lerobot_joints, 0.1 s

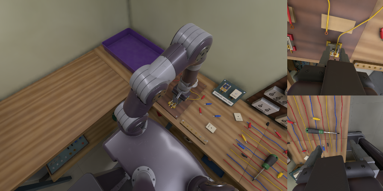R joints 40 9 31 95 0 45 42, 347 -429 171, 1 0 -100, -99 -13 -1, 94. L joints -8 29 22 112 1 17 7, 390 141 41, -1 0 -100, 0 -100 0, 34. Torso joints 695. Base. Camera -12 45 739, 34 34 -88, 71 -70 0
{"right_j1.pos": 40.1, "right_j2.pos": 9.1, "right_j3.pos": 30.8, "right_j4.pos": 94.7, "right_j5.pos": 0.4, "right_j6.pos": 44.7, "right_j7.pos": 42.2, "right_grip.pos": 100, "left_j1.pos": -8.0, "left_j2.pos": 29.4, "left_j3.pos": 22.1, "left_j4.pos": 112.0, "left_j5.pos": 1.3, "left_j6.pos": 16.9, "left_j7.pos": 6.6, "left_grip.pos": 36, "t1.pos": 695.4, "forward.pos": 0.0, "left.pos": 0.0, "turn_left.pos": 0.0}

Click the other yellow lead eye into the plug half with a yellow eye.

{"right_j1.pos": 40.1, "right_j2.pos": 9.1, "right_j3.pos": 30.9, "right_j4.pos": 94.7, "right_j5.pos": 0.4, "right_j6.pos": 44.7, "right_j7.pos": 42.2, "right_grip.pos": 100, "left_j1.pos": -7.9, "left_j2.pos": 29.1, "left_j3.pos": 21.9, "left_j4.pos": 112.1, "left_j5.pos": 1.2, "left_j6.pos": 17.3, "left_j7.pos": 6.8, "left_grip.pos": 36, "t1.pos": 695.5, "forward.pos": 0.0, "left.pos": 0.1, "turn_left.pos": 0.0}
